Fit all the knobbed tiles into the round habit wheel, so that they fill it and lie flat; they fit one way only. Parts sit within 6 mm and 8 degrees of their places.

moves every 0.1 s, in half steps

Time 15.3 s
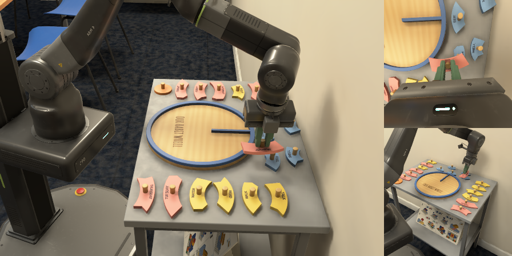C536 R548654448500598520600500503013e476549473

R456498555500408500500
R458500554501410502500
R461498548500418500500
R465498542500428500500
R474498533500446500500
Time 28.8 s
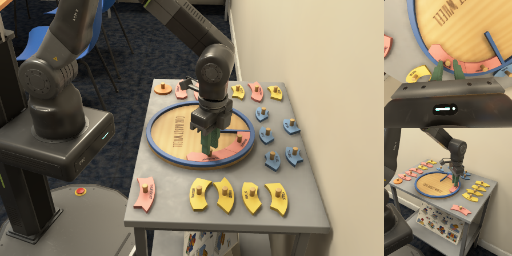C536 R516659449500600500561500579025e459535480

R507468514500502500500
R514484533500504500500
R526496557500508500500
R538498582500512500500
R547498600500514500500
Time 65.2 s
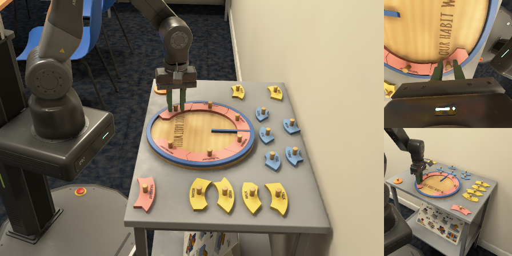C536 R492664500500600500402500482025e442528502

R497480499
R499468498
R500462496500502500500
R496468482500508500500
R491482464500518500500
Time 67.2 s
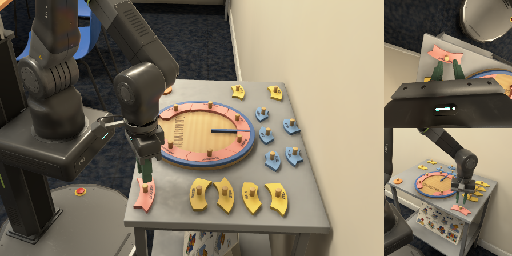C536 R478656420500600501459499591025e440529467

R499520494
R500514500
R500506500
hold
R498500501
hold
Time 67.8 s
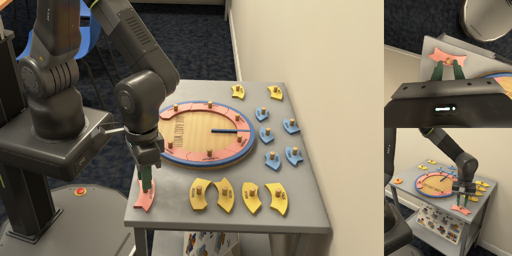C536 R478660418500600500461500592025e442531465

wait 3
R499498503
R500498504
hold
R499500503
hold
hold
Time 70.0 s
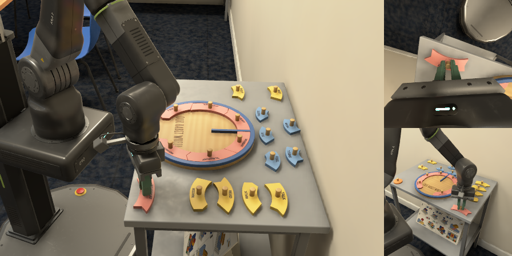C536 R478667418500600500461500592012e446533462

R499494503
R499480503
R498462501
R498448501
R499444503500498500500
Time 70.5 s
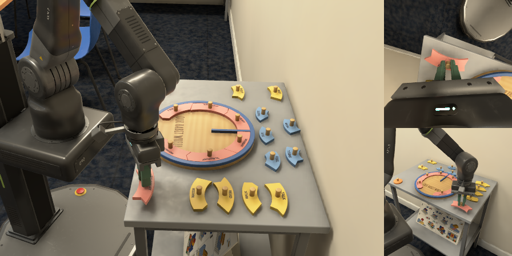C536 R478658418500600500461500592012e442530466

R499460507500492500500
R499480512500484500500
R502492521500468500500
R503496534500452500500
R503498547500434500500
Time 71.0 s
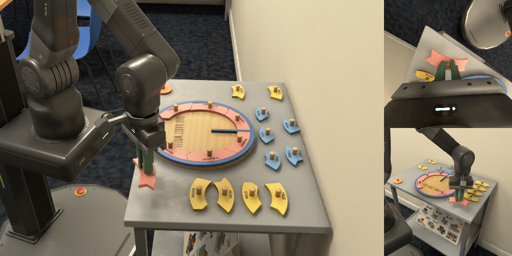C536 R478654424500600500436500577012e437528471

R502500555500420500500
R503500561502410499500
R504498563502406499500
R503498565500406500500
R503500565500406500500
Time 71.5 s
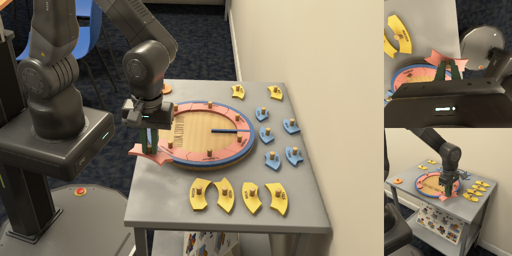C536 R479654441500600499400500503012e434525479

R505500564502404499500
R505498564502404499500
R503498565500404500500
R505500564500404500500
R505500564503406501500
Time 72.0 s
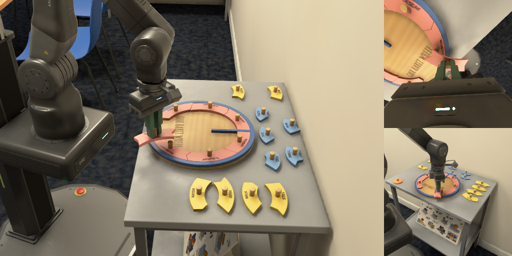C536 R480654458500600500436500423012e430524486

R504500563503406501500
R504500563500406500500
R503498561500408500500
R502498555502418499500
R502500546502432499500
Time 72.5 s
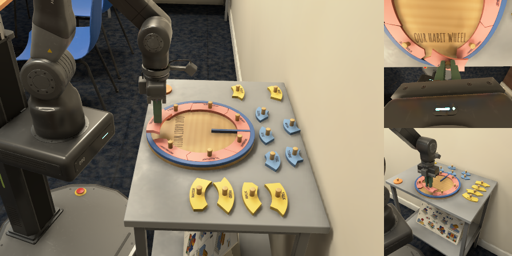C536 R481654474500600500512500401012e427523491

R503500534502450499500
R503502523500466500500
R499512512500482500500
R500524504500492500500
R500528500
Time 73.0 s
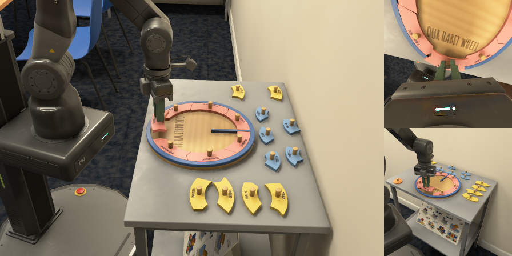C536 R482658478500600500535500406012e429524493

R500524500
R498514501
hold
R499500498
hold
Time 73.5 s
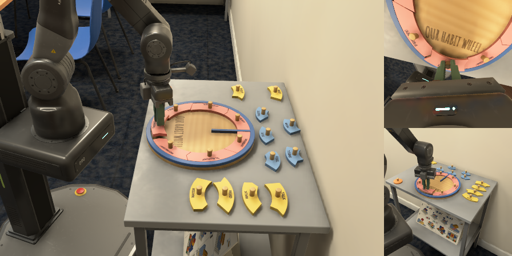C536 R482660478500600500535500406012e433524493

hold
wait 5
R499502498
R499506498
R498512501
R498514501
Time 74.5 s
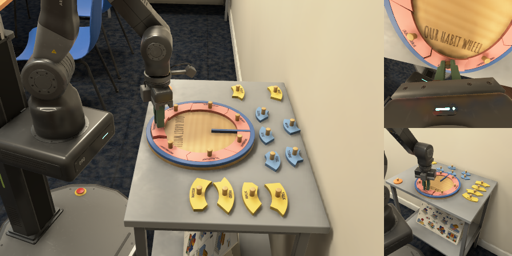C536 R482662478500600500534500406012e435525493

R498512501
R496510500
hold
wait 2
R498500501500500500513
hold
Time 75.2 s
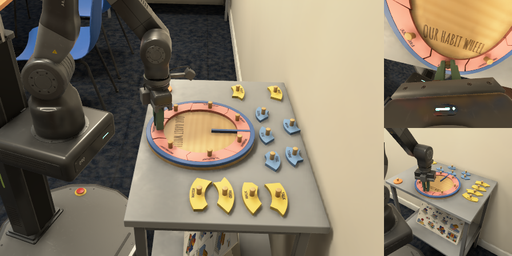C536 R481664478500600500534500406012e437525493

hold
hold
R499498498
R499488498
R500474500
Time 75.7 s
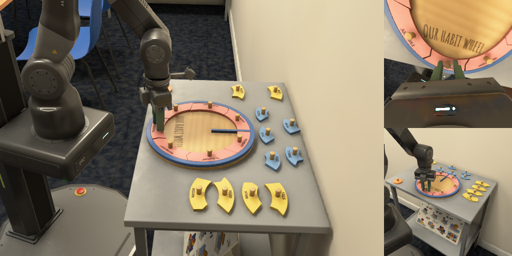C536 R481663478500600500534500406025e436525493

R501464502
R505462506
R520474519500502500500
R537490535500504500500
R559498556500506500500
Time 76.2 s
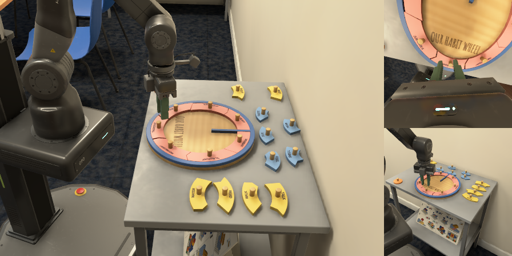C536 R484656481500600500533500406025e430524494

R575500570501508502500
R586500580501508502500
R591500585502508499500
R589500586501508497500
R589500586502508499500
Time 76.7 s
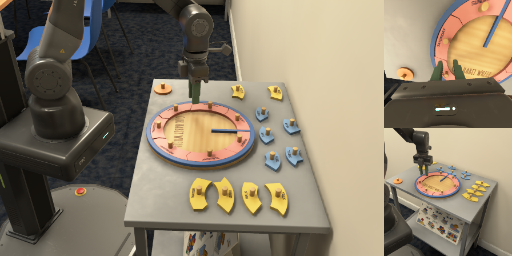C536 R508656504500600499526500403025e445529503

R591500585502508499500
R591500585502508499500
R588498584502508499500
R584498581502508499500
R575498570499506498500
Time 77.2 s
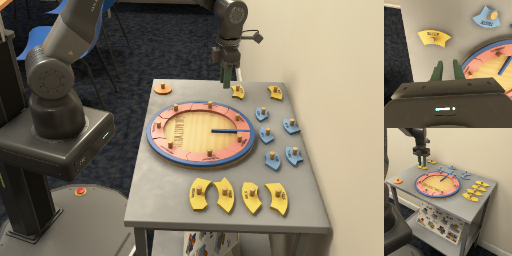C536 R532656527499600500519500402025e461539515

R561500557499506498500
R538508537502504499500
R520514519
R507518505
R501516502
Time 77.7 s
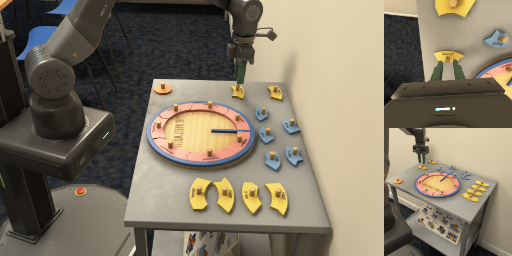C536 R542658536499600500516500401025e469545520

R497510499
hold
hold
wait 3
R496498497
hold
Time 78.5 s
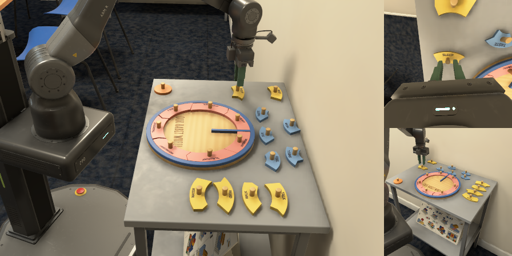C536 R542660536500600500516500401025e469546521

hold
hold
R497514499
R497528499
R497530499
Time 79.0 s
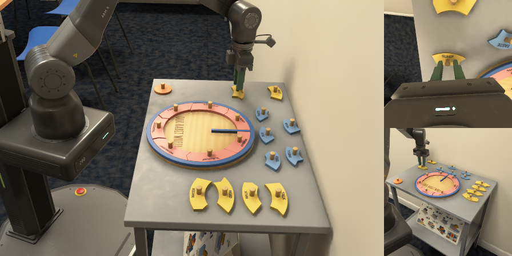C536 R541664536499600500516500401025e471547521

R497520499
R497510499
hold
hold
R497498499500500500483
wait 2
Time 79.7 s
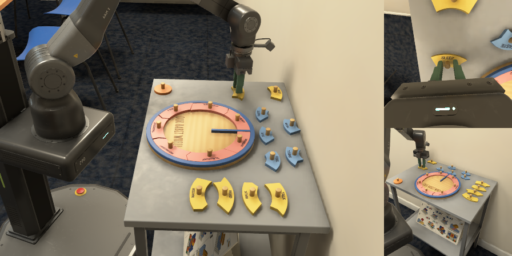C536 R541667536499600500516500401020e472548522

hold
hold
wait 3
R498482501
R498464501
R499448498
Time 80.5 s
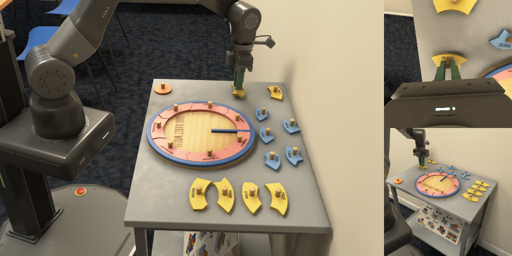C536 R541663536500600500516500401013e470547521

R496444493500502500500
R493456477500506500500
R489474454500510500500
R482490422500516500500
R477496395500524500500
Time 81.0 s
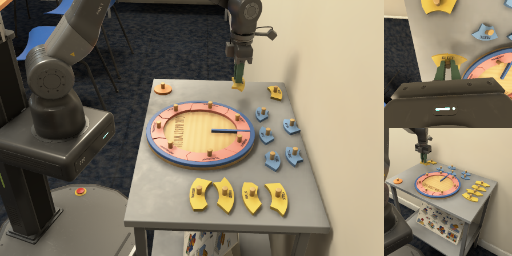C536 R539654527500600500508500400013e465541515

R474498379500528500500
R471498374499528498500
R471498374497528499500
R469498375498528501500
R471498374500528500500
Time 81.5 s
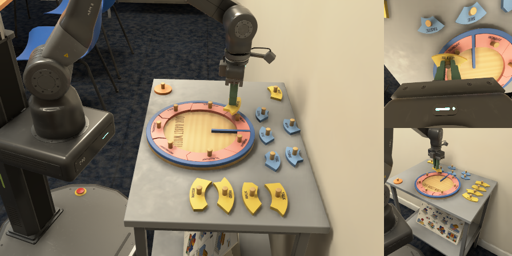C536 R533654493500600500482500402013e462536500

R471498378500528500500
R475498394498524501500
R480500414498518501500
R488512448498512501500
R493526477
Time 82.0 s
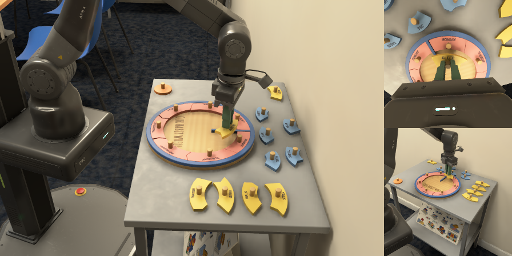C536 R528654469500600501464501407013e461536488

R497528495
R499522498499500498500
R500512500
hold
hold
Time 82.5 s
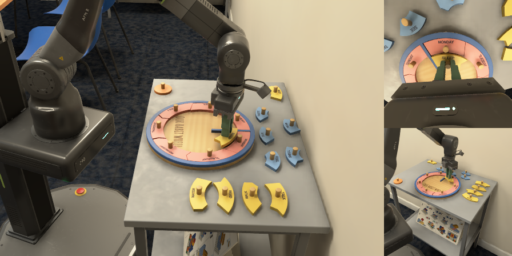C536 R527660467500600500463500407013e464538488

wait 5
R496502502
R496506502
R496510502
R498512501500498500500
R501510502500496500500
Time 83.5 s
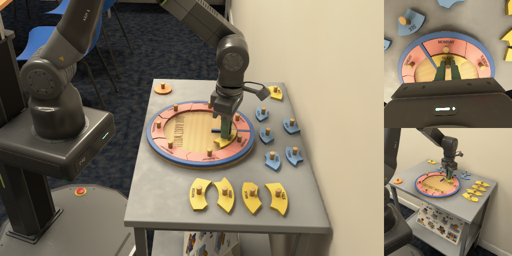C536 R527663467500600500463500407013e465538488

R505508502500496500500
R504504503
hold
hold
R500500500500498500512
hold
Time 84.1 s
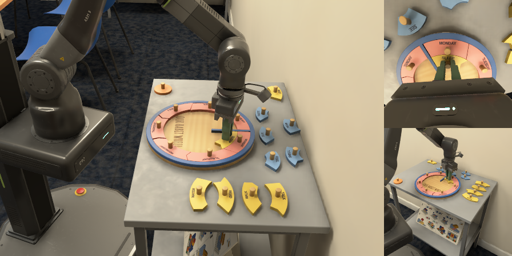C536 R528664468500600500465500406013e466539488

hold
R498500501
R498496501
R497486499
R497474499
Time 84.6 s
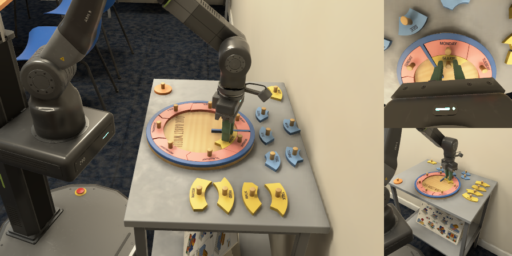C536 R528663468499600500466500406025e466539488

R496464496
R493462486
R481474458500504500500
R470488426
R460496401500506500500
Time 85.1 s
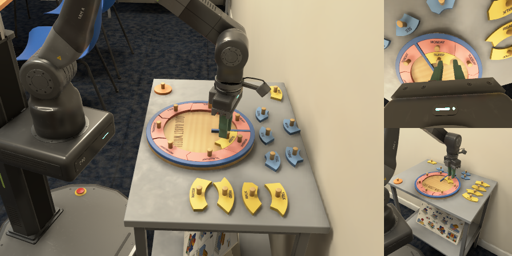C536 R526656462500600500464500407025e461536484

R455498391500506500500
R453498387500506500500
R454498389500506500500
R455500391500506500500
R457500399498504501500
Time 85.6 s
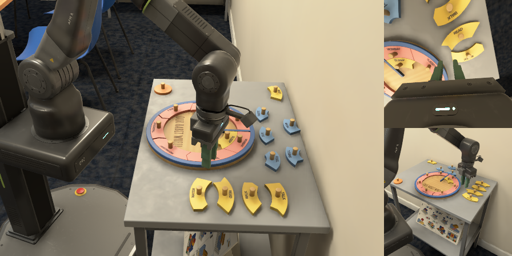C536 R513656429500600501459501409025e457536470

R468508426498504501500
R481514456
R493518481
R497518495
hold
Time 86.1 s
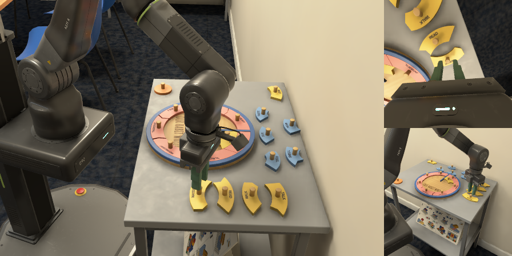C536 R509660418500600501457500410025e459539464

R499502503
hold
hold
hold
R498516501
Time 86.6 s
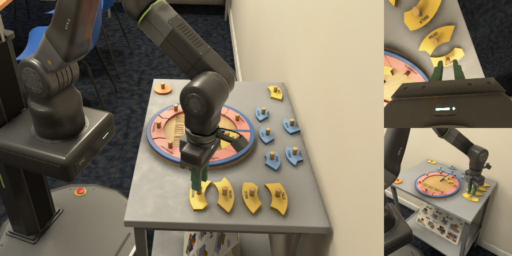C536 R509660418500600500457500410025e459539464

R498530501
R498532501
R499522503
R497510504
hold
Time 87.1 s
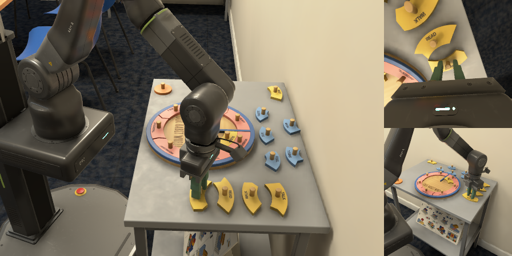C536 R509667418499600500457500410025e462541462

hold
R500500500499500498484
hold
R498498501
hold
hold
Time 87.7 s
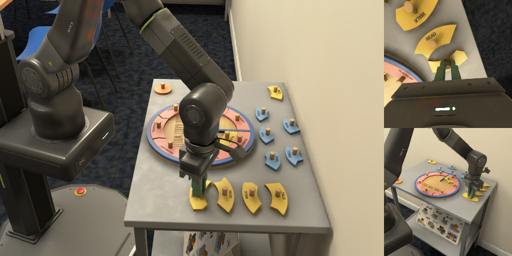C536 R509667418500600500457500410013e462541462

hold
hold
R498498501500500500496
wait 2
R500484500
R500466500
R498452501
R497448504500498500500
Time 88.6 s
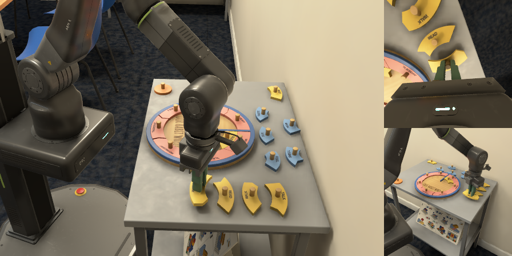C536 R509661418500600500457500410012e459539464

R500456513500488500500
R502470526500472500500
R502484544500450500500
R501494560500430500500
R501498571500418500500
